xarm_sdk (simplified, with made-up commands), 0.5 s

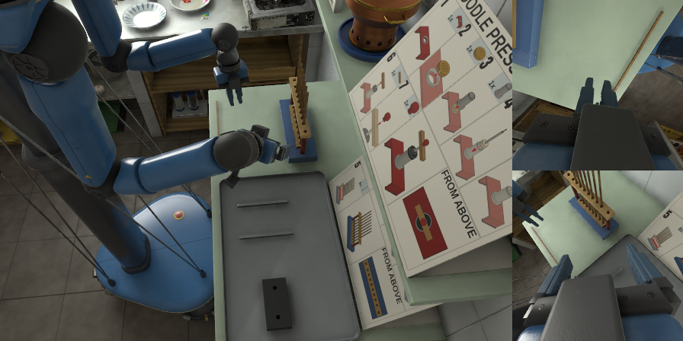R 425 -171 237, 46 54 -70, 77 -64 1, 94. L 392 128 102, 4 -8 -100, -100 -8 -4, 17. Base. Camera 278 -732 978, 11 55 -83, 97 -23 -2
right.set_servo_cartesian([424.8, -171.2, 236.6, 179.5, -45.3, 50.5])
right.set_gripper_position(848)
left.set_servo_cartesian([392.2, 128.1, 102.0, -177.8, -4.6, -85.5])
left.set_gripper_position(151)
base.move(0.0, 0.0, 0.0)

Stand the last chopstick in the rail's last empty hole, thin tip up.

right.set_servo_cartesian([424.8, -171.1, 236.6, 179.5, -45.3, 50.5])
left.set_servo_cartesian([343.3, 138.6, 74.5, -178.8, 14.3, -94.6])
base.move(0.0, -0.1, 0.0)
